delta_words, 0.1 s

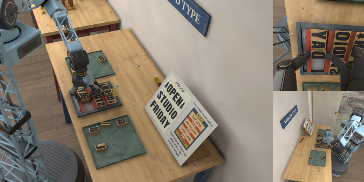R -238 1229 1177, 2 100 2, 92 -3 40, 47, tips 0 -37 176, 30 110 168, 0 33 178, -30 111 168. Base. Camera 2139, 4 71 71, 100 -5 0

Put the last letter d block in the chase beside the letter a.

R left 1 down 1 away 2 tipaway 0 close 15t500503499i500500500m500495499r500501499
